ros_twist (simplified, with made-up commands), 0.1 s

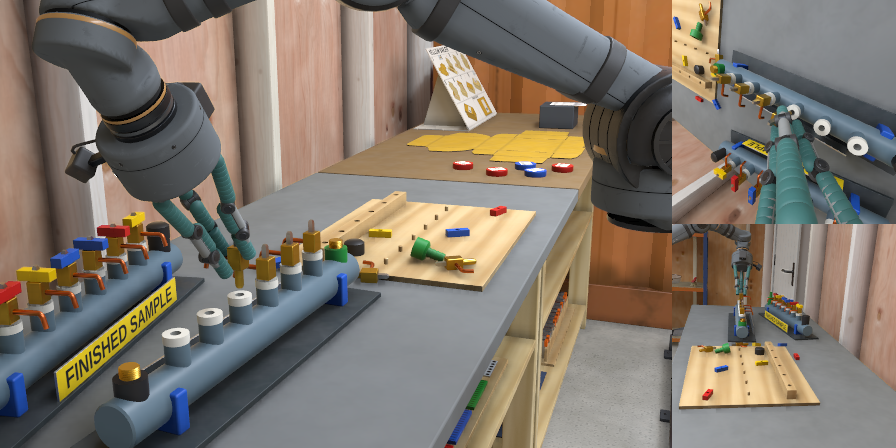R 610 119 146, -4 -58 -81, -85 45 -28, 21. Base. Camera 179 806 397, 39 -88 -27, -92 -40 -2

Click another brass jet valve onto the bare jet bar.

twist: {linear: {x: 0.002, y: 0.001, z: -0.052}, angular: {x: 0.01, y: -0.05, z: 0.04}}
gripper: {position: 0.000}
cmd_vel: {linear: {x: 0.000, y: 0.000}, angular: {z: 0.00}}
